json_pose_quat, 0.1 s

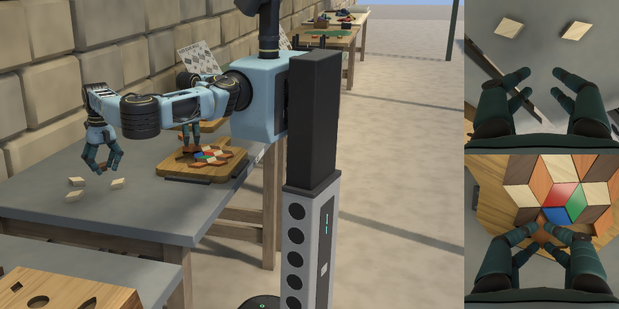R 374 -9 77, 0 0 -100, -70 72 0, 6, tips 19 -12 129, 19 11 130, -19 11 129, -19 -11 130. L 393 390 114, 0 0 -100, -29 -96 0, 32, tips 18 24 132, 19 -24 131, -19 -24 131, -19 23 131. Base. Camera -699 1342 672, 52 -78 -35, -84 -55 -1
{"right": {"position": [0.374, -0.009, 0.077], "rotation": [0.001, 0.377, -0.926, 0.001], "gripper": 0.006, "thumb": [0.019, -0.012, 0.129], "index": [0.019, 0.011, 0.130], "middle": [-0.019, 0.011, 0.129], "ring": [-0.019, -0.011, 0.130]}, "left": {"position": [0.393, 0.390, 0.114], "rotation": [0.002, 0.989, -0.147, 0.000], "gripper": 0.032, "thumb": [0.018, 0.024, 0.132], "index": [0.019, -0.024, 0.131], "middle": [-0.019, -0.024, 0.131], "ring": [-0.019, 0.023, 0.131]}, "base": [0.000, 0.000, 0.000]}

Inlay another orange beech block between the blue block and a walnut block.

{"right": {"position": [0.374, -0.010, 0.072], "rotation": [0.001, 0.360, -0.933, 0.001], "gripper": 0.000, "thumb": [0.019, -0.003, 0.126], "index": [0.019, -0.005, 0.123], "middle": [-0.019, -0.003, 0.122], "ring": [-0.019, 0.005, 0.122]}, "left": {"rotation": [0.001, 0.989, -0.147, 0.000], "index": [0.019, -0.025, 0.131]}}
